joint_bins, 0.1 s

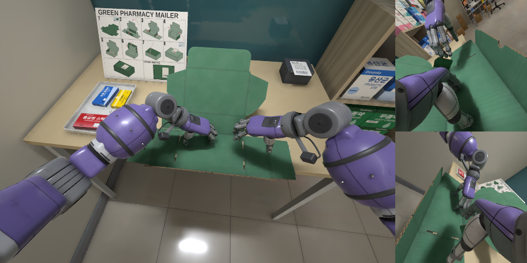R joints 44 38 -28 109 62 -69 -39, 467 -127 86, 18 0 -98, 33 94 6, 94, tips 15 -8 124, 21 101 126, 5 101 125, -13 102 122. L joints 55 24 -42 85 63 -67 -47, 495 45 17, 6 0 -100, -21 98 -1, 70, tips 16 -3 124, 21 -89 125, 4 -87 125, -13 -89 122. Torso joints 466. Base. Head 7 53. Camera 141 9 546, 60 7 -79, 12 -99 0

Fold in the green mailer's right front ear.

124 140 136 132 137 122 133 248 128 128 128 128 128 128 128 128 128 128 128 128 128 128 128 128 128 128 128 175 128 128 128 128 128 128 128 128 128 128 128 128 128 128 128 128 128 128
